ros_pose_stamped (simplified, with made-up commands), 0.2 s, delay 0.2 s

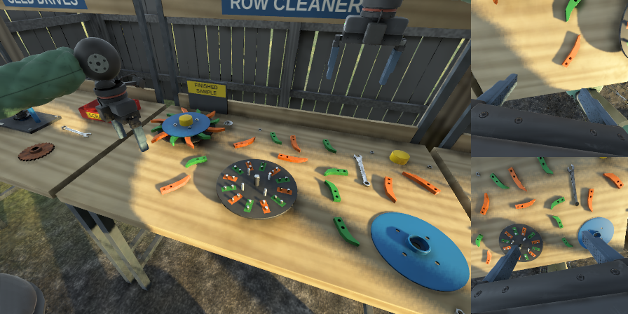R 735 -82 343, 0 0 -100, 0 -100 0, 110. L 521 460 178, -1 -7 -100, -36 -93 7, 110. Base. Camera 142 31 516, 74 24 -63, 31 -95 0
right_pose: {position: {x: 0.7349, y: -0.0824, z: 0.3426}, orientation: {x: 1.000, y: 0.000, z: -0.001, w: 0.001}}
right_gripper: {position: 0.1100}
left_pose: {position: {x: 0.5213, y: 0.4595, z: 0.1781}, orientation: {x: 0.982, y: -0.183, z: 0.002, w: 0.037}}
left_gripper: {position: 0.1100}
base: {forward: 0.0000, left: 0.0000, turn_left: 0.000}

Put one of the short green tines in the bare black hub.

right_pose: {position: {x: 0.7349, y: -0.0822, z: 0.3424}, orientation: {x: 1.000, y: 0.000, z: -0.001, w: 0.000}}
left_pose: {position: {x: 0.5251, y: 0.4363, z: 0.1701}, orientation: {x: 0.972, y: -0.231, z: 0.006, w: 0.035}}
